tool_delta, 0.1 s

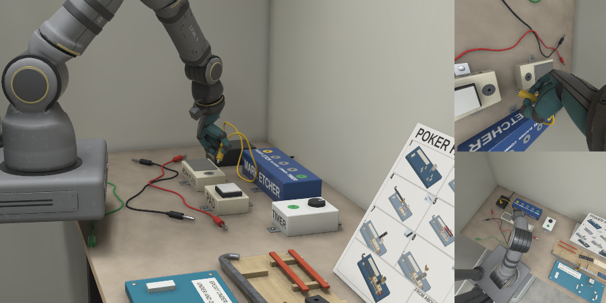R -3 467 1616, 57 82 -8, -53 44 73, 3, tips 15 27 90, 15 47 91, 5 38 53. Base. Camera 558, 0 27 96, 100 -1 0

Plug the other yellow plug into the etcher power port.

R430514502504478530497t502517491i504485490m500500500 B500500500
